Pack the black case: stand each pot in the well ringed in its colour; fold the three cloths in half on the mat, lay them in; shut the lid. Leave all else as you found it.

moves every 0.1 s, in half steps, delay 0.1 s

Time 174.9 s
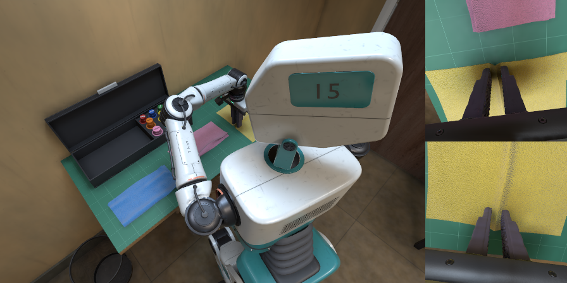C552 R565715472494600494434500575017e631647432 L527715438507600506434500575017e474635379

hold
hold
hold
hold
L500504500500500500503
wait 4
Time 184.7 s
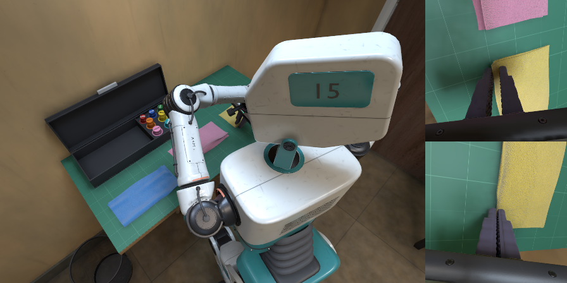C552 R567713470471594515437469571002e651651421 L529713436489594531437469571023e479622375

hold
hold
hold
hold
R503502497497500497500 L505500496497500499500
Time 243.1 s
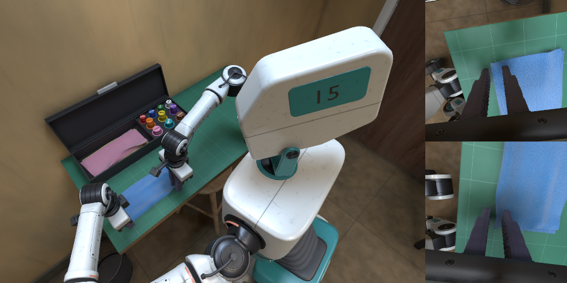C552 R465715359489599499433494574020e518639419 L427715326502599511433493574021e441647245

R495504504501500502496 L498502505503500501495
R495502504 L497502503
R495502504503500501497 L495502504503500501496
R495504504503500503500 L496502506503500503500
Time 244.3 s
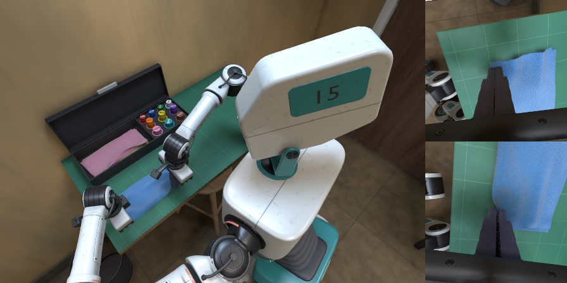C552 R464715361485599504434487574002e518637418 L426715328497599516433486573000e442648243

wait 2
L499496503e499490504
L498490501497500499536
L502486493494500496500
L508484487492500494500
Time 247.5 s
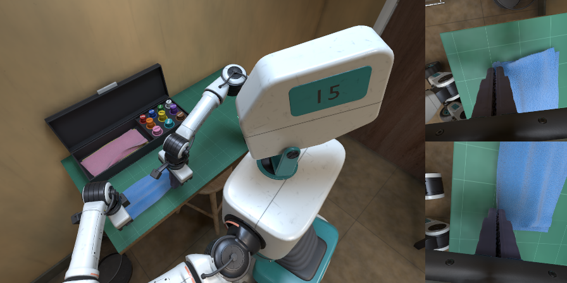C552 R463715361484599504434486574002e517637418 L426715327498599511433490574001e441646245

L495506504
hold
hold
hold
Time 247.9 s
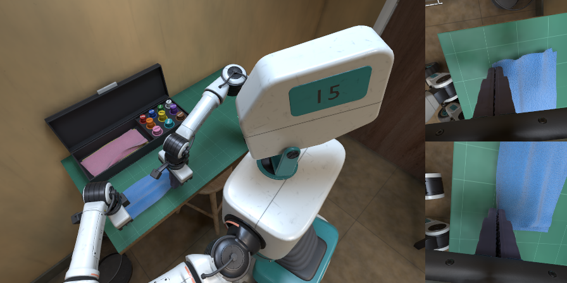C552 R463715361484599504434486574002e518637418 L426715327497599512433490574000e441646246

hold
L496496501499500498500
L498488501499500496540
L502484499497500497540
L505486496497500497540
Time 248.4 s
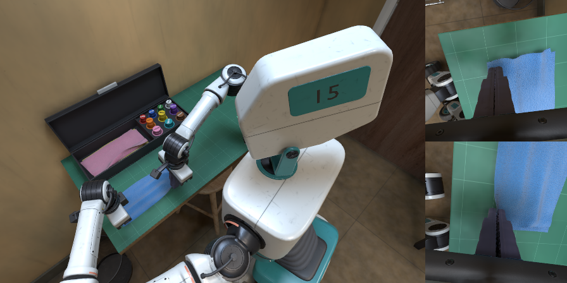C552 R463715361485599504434487574002e518637418 L425713327499599511433491574003e441646246

L505494496497500497528
L502504495495500498500
L501510497
L500514500499500498500
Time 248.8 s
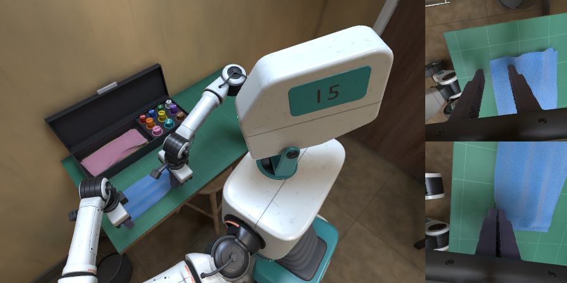C552 R463715361485599504434486574002e518637418 L426713326501600507433495574041e440645247

L500514500
L499514498500500500496
L500508500
L500502500500500500492
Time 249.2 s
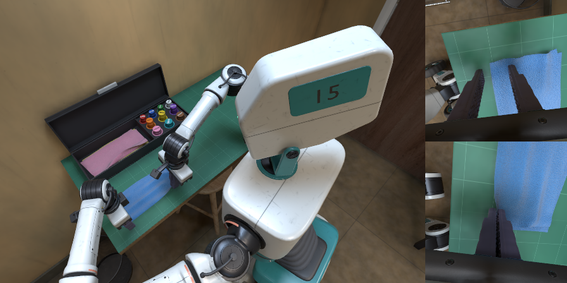C552 R463715361485599504434486574002e518637418 L426715326501600508433495574041e440646247

L500502500
L498502501500500500495
L499502503
L499502503500500500496
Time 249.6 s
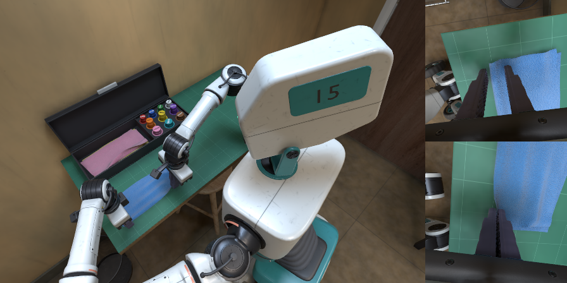C552 R463715361485599504434486574002e518637418 L426715326501600508433495574029e440646247

hold
L498502501503500501496
hold
L499502503503500501496
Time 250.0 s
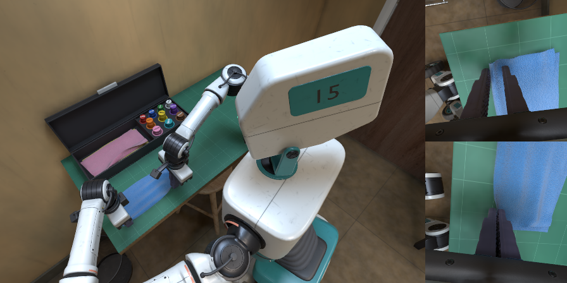C552 R463715361485599504434486574002e518637418 L426715327500600509433493574021e440646247

hold
L499502503501500502495
L497502503503500501500
L495502504503500501496
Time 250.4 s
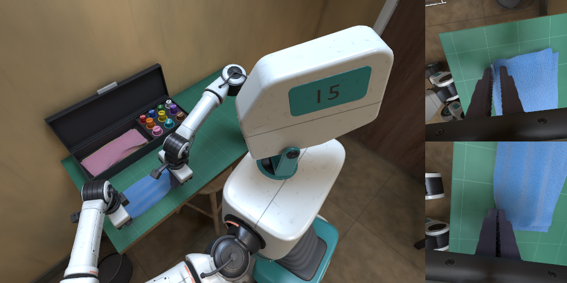C552 R463715361485599504434486574002e518637418 L426715327499600510433492574013e440646247

L495502504503500503500
L496504506503500503495
L494504506
hold
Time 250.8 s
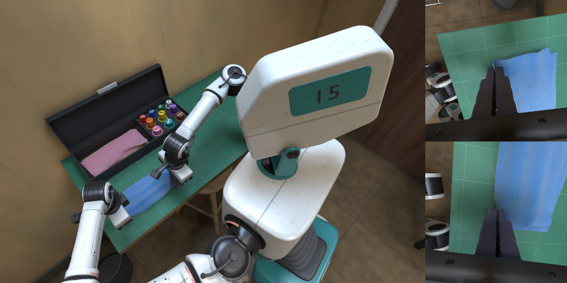C552 R463715361484599504434486574002e518637418 L425715328498599511433490574003e441646246

L494504506
hold
hold
hold
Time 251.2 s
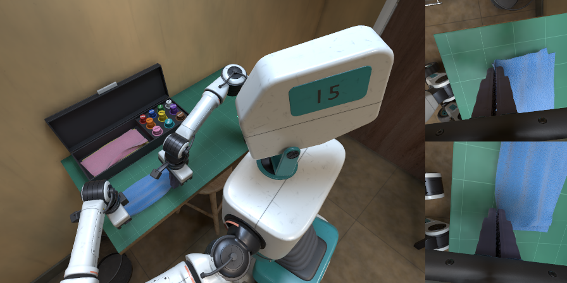C552 R463715361484599504434486574002e518637418 L425715328498599511433490574003e440646247

hold
R498498501 L497498503504500501500
R499494503499500498500 L495494504506502500500
R497486503 L497486503506502500500
R495478504501500502500 L498476505505500502500
R495468504 L496466506505500502500
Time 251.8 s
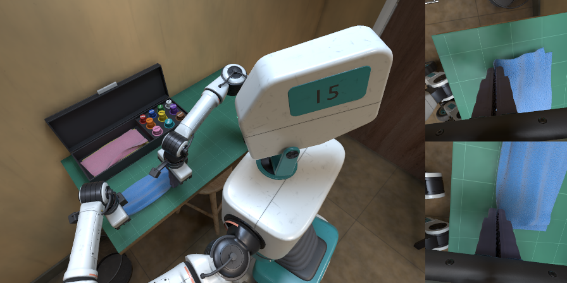C552 R463714361485599504433487574002e518636418 L424714329498599515434488574002e441646245

R494460506503500503500 L492460507504500501500e503484501
R491452510504500505500e510470499 L491452510505500502500
R489444512503500508500e513466500 L490444514507500502500
R486434515503500508500e515464501 L487434517507500502500
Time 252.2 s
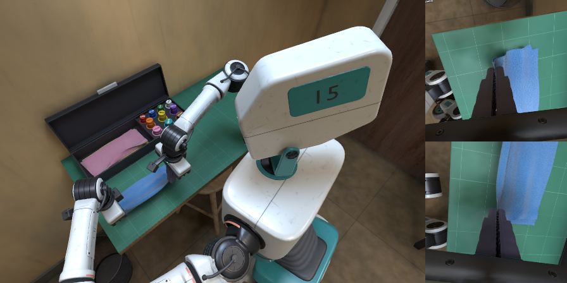C552 R461705363482598506434484573002e519632418 L423705330496598518434484573002e442644245

R483430518504500507500 L483430518508500504500
R482430521504500507500 L482428523508500506500
R481430525504498507500 L481432525508500504500
R476434534506498506500 L477436533508502504500
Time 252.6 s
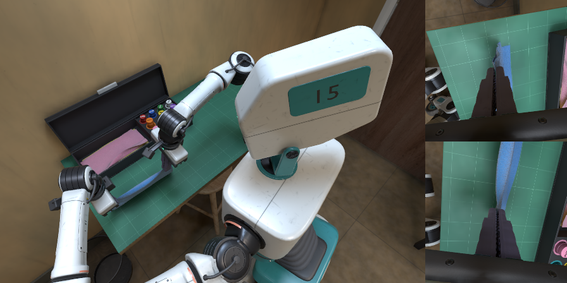C552 R458690366477597508435478573002e523624418 L419690334494597524434478572002e442640247

R472440541506500506500 L473440539506500506500
R470448548508502506500 L471446546506500506500
R468452553509500508500 L471452550506500506500
R466456554506500506500 L468458553506500506500
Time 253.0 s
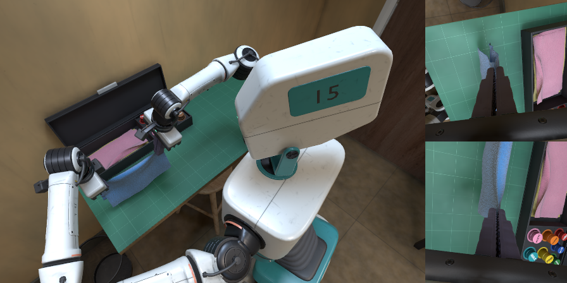C552 R452677375472595513436472571002e525620418 L414677343490595529436472571002e439635254

R462460557506500506500 L466460554507500508500e494474544
R459466560506500506500 L462466555507500508500e496476544
R457472561507500508500 L460470556509500508500
R453480560509500508500 L456480557508500506500
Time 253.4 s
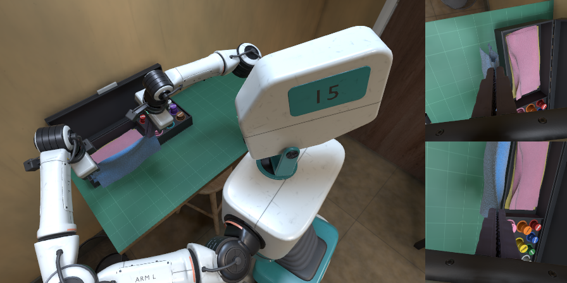C552 R444668388468593517437466570002e526618418 L406668354486593533437466570002e438629264

R450486559508500506500 L452486559506500506500
R448494558506500506500 L450494559507500508500
R448498558507500508500 L448498558507498508500
R448504558507500508500 L447504556509498508500
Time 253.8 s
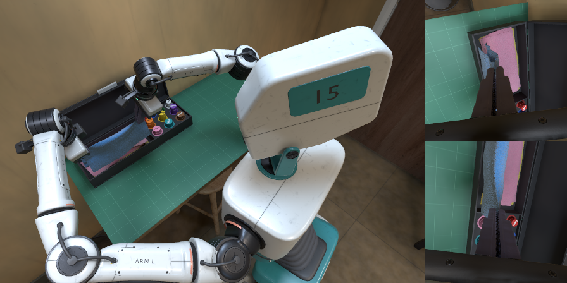C552 R434665401464591521438460568002e524620417 L396665367482591538439460568002e436628276

R447510556507500508500 L447510556508500506500
R449518555509500508500 L449518554506500506500
R452528552508500506500 L452526552507500508500
R459534546506500506500 L459536546507500508500
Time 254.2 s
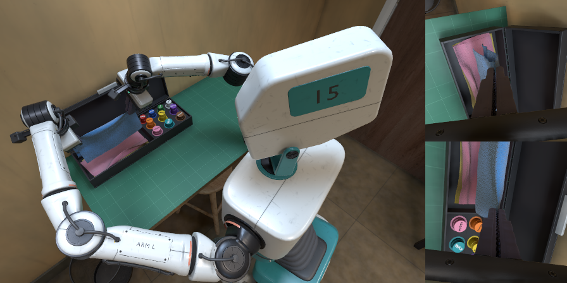C552 R422667413460588526440454566002e520624414 L385667379479588542440454566002e436630289

R464538536506500506500 L462540538506500506500
R471538531506500506500 L471538531506500506500
R477536525504500505500 L477534525506500504500
R481530519503500503500 L481530519504498505500
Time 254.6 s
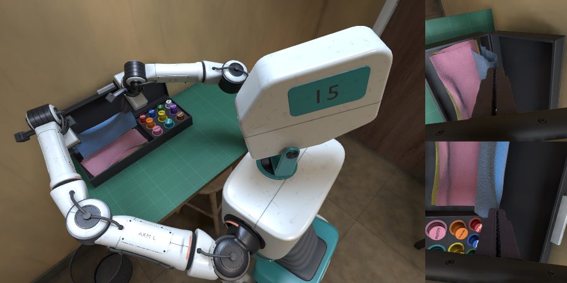C552 R414675422457585530442449563002e517630413 L377675388475585546443449564002e435635296

R484522516503500503500 L487524517503498503500
R489516512503500503500 L489516512503500503500
R494510508 L492510507
R497506503
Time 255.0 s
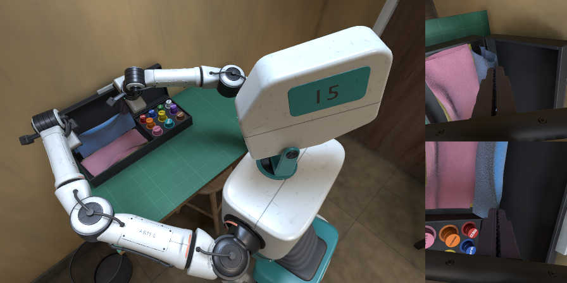C552 R411680425455584532443446562002e515634412 L374680391473584548444446562002e435638299

hold
L500500500
hold
hold
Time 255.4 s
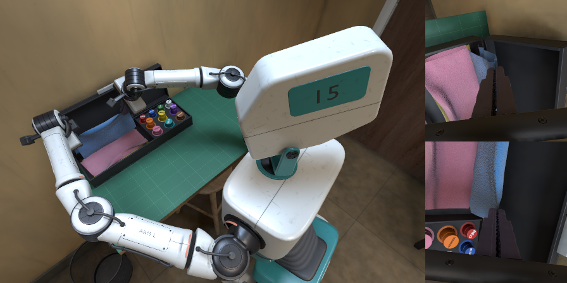C552 R410681426455583532444446562002e515634412 L373681392473583548444446562002e435638299

hold
hold
R500498500
hold
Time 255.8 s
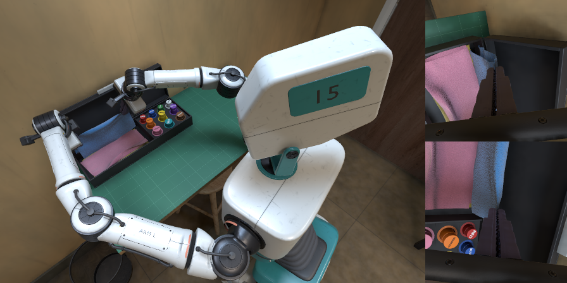C552 R410681426455583532444446562002e515634412 L373681392473583548444446562002e435638299

hold
hold
hold
hold
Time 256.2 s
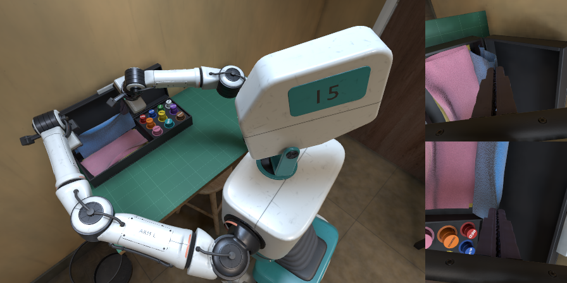C552 R410681426455583532444446562002e515634412 L373681392473583548444446562002e435638299

hold
hold
R499506498 L502508499
R499512498 L503518497
R499518498 L502526495
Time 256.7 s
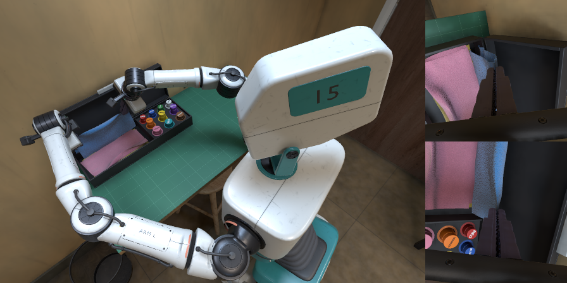C552 R410681426455583532444446562002e515634412 L374681392473583548444446562002e435639299

R501520497 L502530495e495506487
R501520497 L505532496499500498500
R504518499497500499500 L506528494499500496500
R506518494497500497500 L508524491497500497500
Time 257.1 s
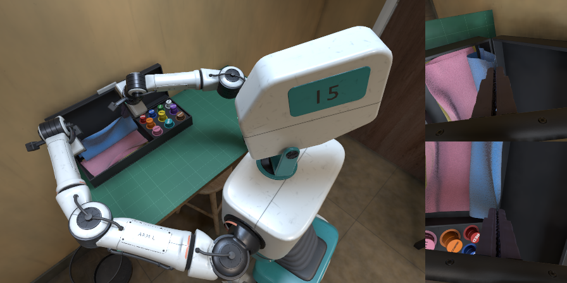C552 R411685425455583532444446562002e515636413 L374688391473583548444446562002e434640296

R511518488496500495500 L509520489495500498500
R514520485494500496500 L513518487494500496500
R517522482494500494500 L516518484494500494500
R522526478494500494500 L519522481494500494500
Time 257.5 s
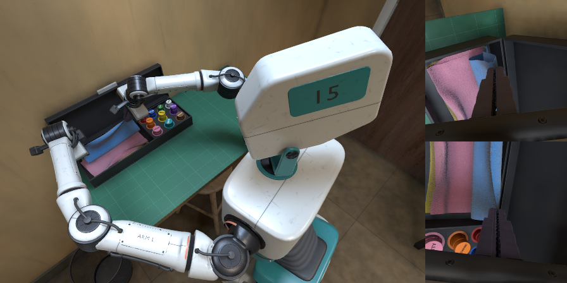C552 R413689423457586529442449564002e516637415 L376692389475586545442449564002e433642295

R524528473492500494500 L522526478494500494500
R524532473491500492500 L521528476491500492500
R524534473490500491500 L521530476490500491500
R525534475490500489500 L521532476490500489500
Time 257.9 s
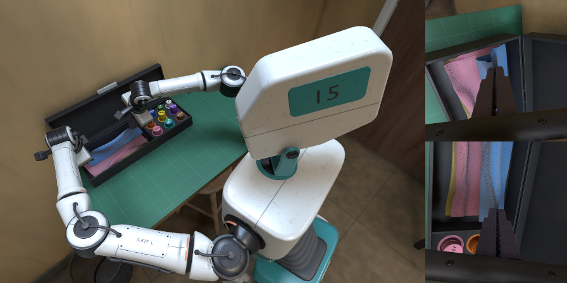C552 R418696417461589524440456567002e517638418 L381698384479589540440456567002e433642292

R523534475488500489500 L520534478488500489500
R520530478489500491500 L517530482489500491500
R517526482490500491500 L514526485490500491500
R512522485490500491500 L511520488491500492500
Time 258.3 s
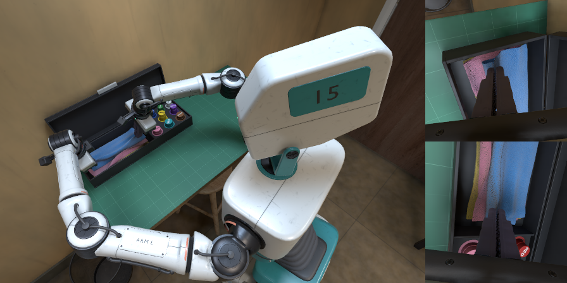C552 R422703412468593517437466570002e517641419 L385705379486593533437466570002e432644292

R507518489491500492500 L508516493494500494500
R504512494494500496500 L505510496494500496500
R503508497497500497500 L504506499494502496500
R502504499 L502504499
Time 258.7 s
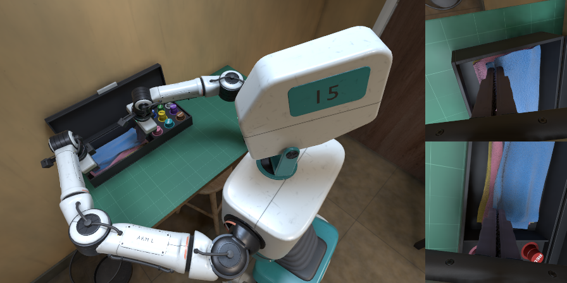C552 R424707410473596511435473571002e516643418 L387708377491595528435473571002e433645294

hold
hold
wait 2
R504498501499500498500 L502500499
R508498499497500497500 L506498498497498499500
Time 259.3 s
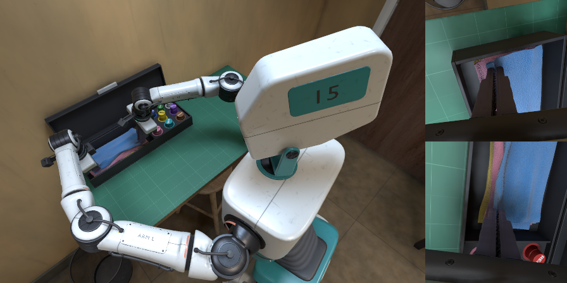C552 R425707410474596511435474572002e516644418 L387709377492596527436475572002e433645296

R511498496494500496500 L509498497494498496500
R514498493494500494500 L514498497494500494500
R513500494494500494500 L511500496494500494500
R509500495494500494500 L508500497494500494500
